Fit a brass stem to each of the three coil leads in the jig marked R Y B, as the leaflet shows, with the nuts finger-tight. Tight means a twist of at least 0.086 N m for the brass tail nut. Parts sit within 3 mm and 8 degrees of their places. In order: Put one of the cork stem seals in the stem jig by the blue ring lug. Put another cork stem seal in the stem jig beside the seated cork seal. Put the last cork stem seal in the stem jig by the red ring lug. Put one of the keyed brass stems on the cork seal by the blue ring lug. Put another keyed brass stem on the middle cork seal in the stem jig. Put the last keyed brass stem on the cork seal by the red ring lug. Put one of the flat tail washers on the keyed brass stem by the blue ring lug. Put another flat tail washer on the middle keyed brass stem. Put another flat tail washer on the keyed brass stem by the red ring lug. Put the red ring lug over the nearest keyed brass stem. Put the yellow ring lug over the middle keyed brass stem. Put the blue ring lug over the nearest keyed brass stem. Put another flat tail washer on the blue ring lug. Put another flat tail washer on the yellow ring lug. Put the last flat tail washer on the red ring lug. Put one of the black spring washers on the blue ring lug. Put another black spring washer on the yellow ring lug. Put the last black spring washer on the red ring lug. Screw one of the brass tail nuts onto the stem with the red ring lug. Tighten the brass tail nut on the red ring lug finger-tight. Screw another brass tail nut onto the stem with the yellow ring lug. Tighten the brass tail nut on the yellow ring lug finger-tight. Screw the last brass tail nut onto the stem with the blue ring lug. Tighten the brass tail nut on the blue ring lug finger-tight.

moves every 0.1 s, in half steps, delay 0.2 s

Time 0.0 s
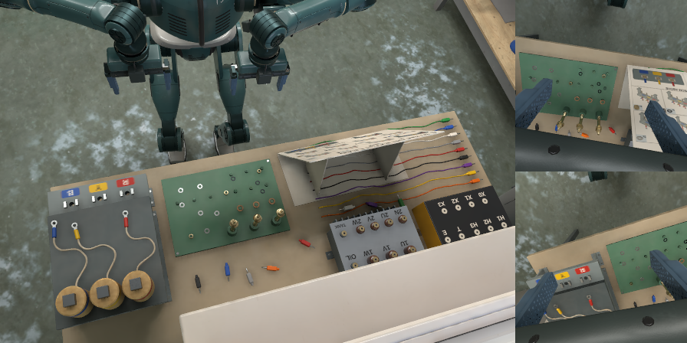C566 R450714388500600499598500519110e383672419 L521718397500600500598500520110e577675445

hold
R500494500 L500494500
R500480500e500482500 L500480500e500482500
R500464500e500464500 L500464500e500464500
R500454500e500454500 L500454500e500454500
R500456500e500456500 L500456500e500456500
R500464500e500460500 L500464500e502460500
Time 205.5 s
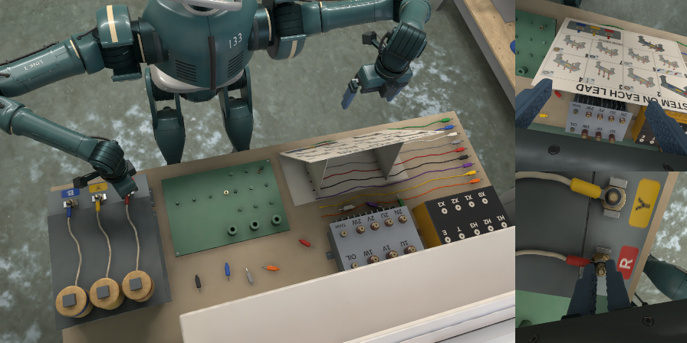C566 R435773343500600499440501580012e367703371 L588707386500600500596500527110e614684448

R500500502502550500500
R500500502500550500500
R500500502500550500500
R500500500502550500500e502494498
R500500500502548500500
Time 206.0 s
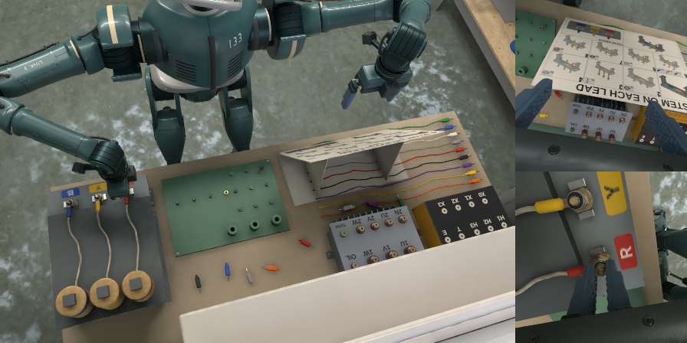C566 R435773343500600499482501598012e367704371 L588707386500600500596500527110e614684448

R500500500500546500500
R500500502500530500500
R500500500500496500500
hold
hold
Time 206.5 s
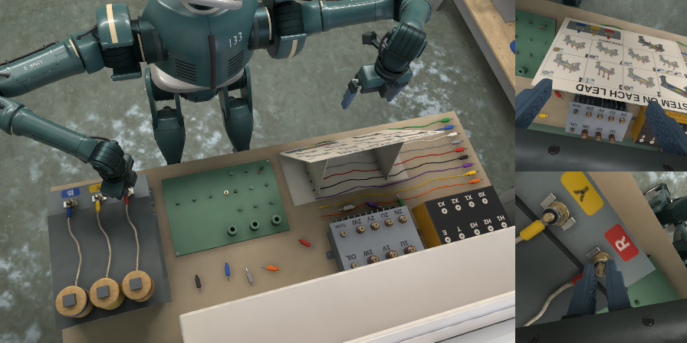C566 R435773343500600500513500599012e367704370 L588707386500600500596500527110e614684449

hold
hold
R500500500500490500500
R500500500500480500510
R500500500500484500500
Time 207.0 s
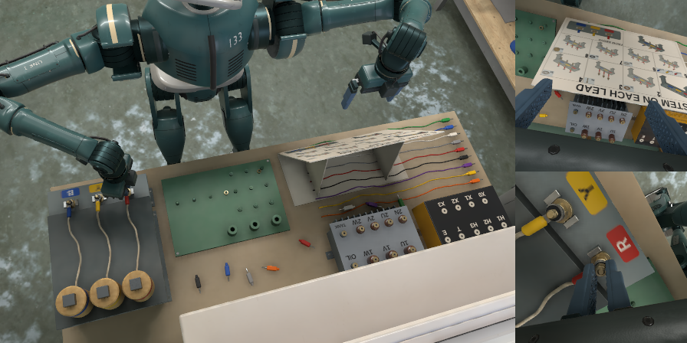C566 R435773343500600500510500599012e367704370 L588707386500600500596500527110e614684449

hold
hold
hold
hold
R500498500500498500500
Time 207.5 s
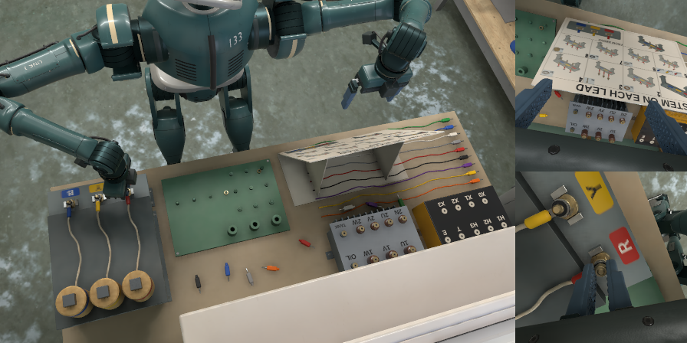C566 R435773343500600500501500600018e367704370 L588707386500600500596500527110e614684449

R502484502500496500500
R508472501500488500500
R531474505500460500500
R553486509500430500500e536480456
R569498511500408500500e550476443
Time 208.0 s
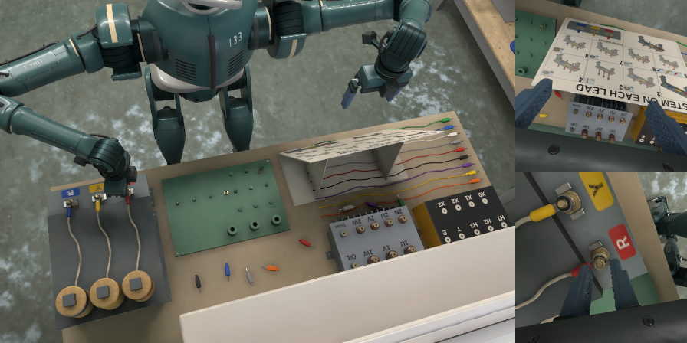C566 R437769343500600499494501600022e367703370 L588707386500600500596500527110e614684449

R576506512500396500500
R578514514500392500500
R578518514500392500500
R580522512500392498500e577498446
R580524514500392498500e581498451
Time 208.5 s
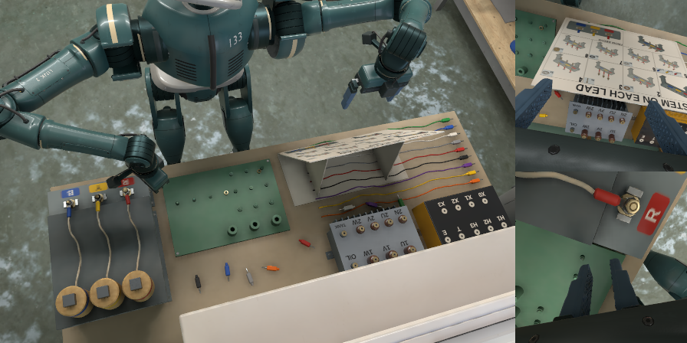C566 R456770346500600500418500558022e381699356 L588707386500600500596500527110e614684449

R578526512500392498500
R578528512500392500500
R580530514500392498500
R580534514500392498500e590516473
R578538514500392498500e588516479
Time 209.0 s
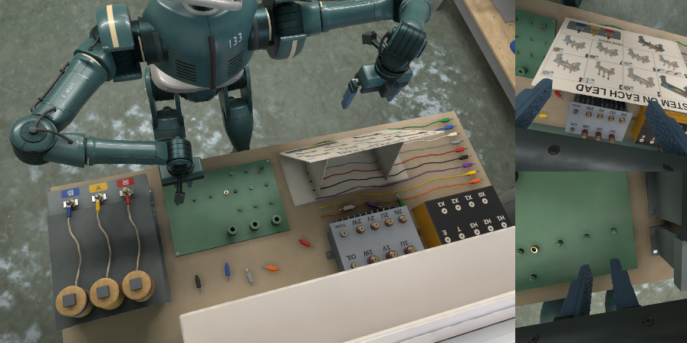C566 R477777350499600500407499462022e403700343 L588707386500600500596500527110e614684448

R578542514500392498500e589524485
R578546512500394498500e588530491
R576552512500398498500e586530495
R561552510500416498500
R543550508500438498500
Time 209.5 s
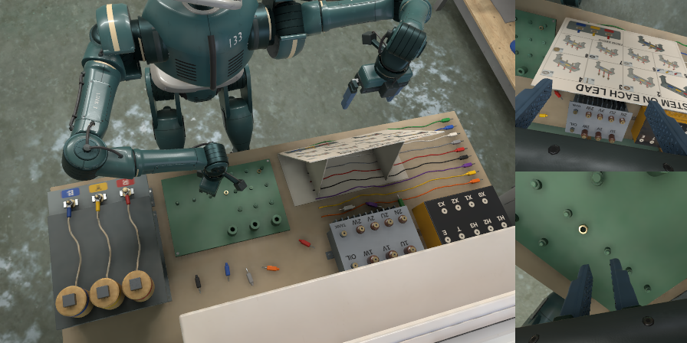C566 R498788353500600500481500402022e428706338 L588707386500600500596500527110e614684449

R524542504500464498500
R508530501500486500500
R500516500
R500506500
hold
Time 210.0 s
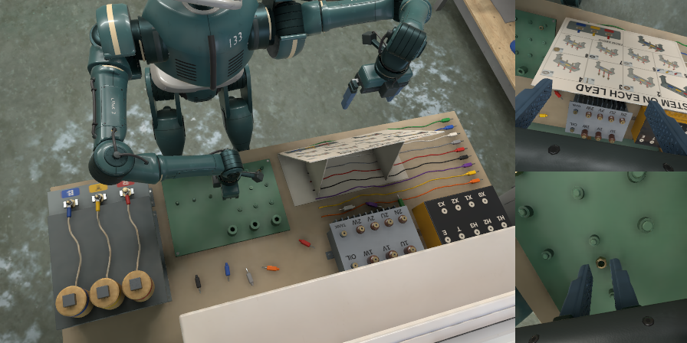C566 R506799355499600500520500402022e440713339 L588707386500600500596500527110e614684449

hold
R500506500
R500512498500502500500
R500516498
R500514500500502500500
hold
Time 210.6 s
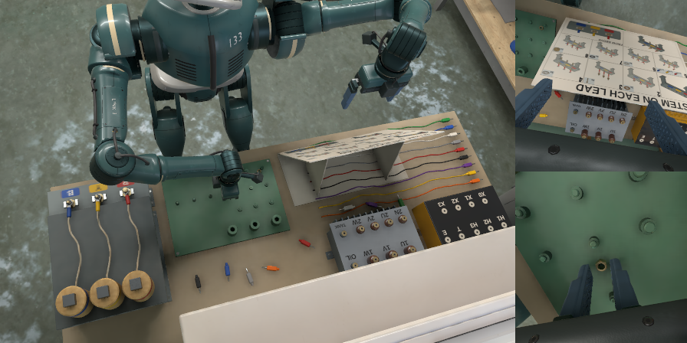C566 R506801354500600500519500402022e440715339 L588707386500600500596500527110e614684449

R500504500
hold
R500502500500500500486
hold
hold
